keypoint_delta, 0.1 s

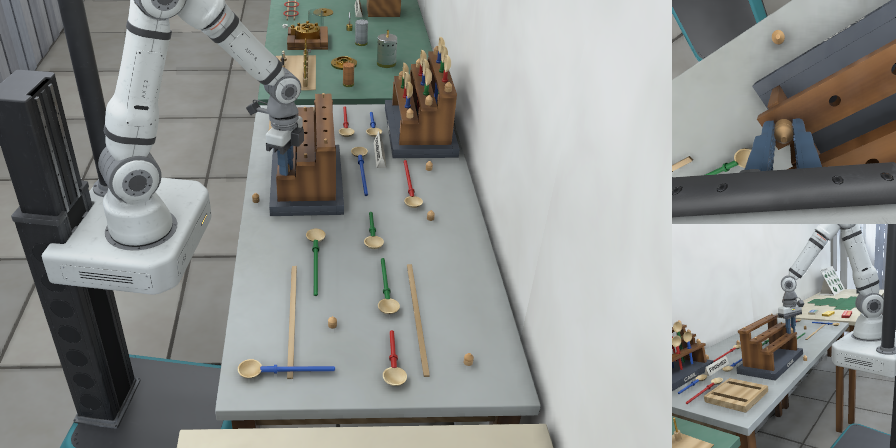R -122 990 1544, 0 100 0, 39 0 92, 18. Base. Camera 1969, 0 60 80, 100 0 0

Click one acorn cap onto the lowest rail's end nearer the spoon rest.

R499493500507500517493500483 B500500500
